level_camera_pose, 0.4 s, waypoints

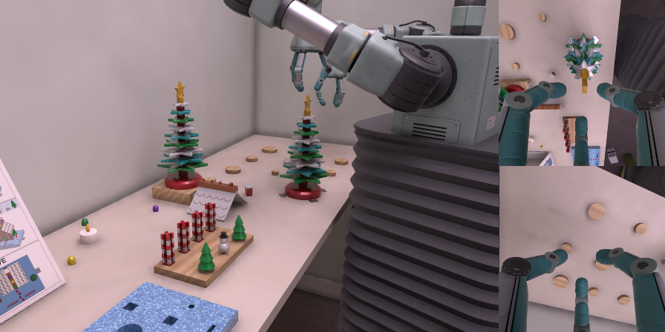R 303 235 1521, 0 100 0, -58 0 -81, 42, tips 0 -29 146, 25 15 146, -25 14 147. L 157 134 1161, -1 100 1, 100 1 4, 49, tips 0 30 146, 26 -16 147, -31 -19 145. Base. Camera 455, 0 30 95, 100 -1 0
R576559630500600500442500419042t500500500i500500500m500500500 L539534540499600501600501504049t500500500i500500500m500500500 B500500500

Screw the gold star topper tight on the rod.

Ri499500500m501500500 L521525522499600500600501504046i500499500m504503501
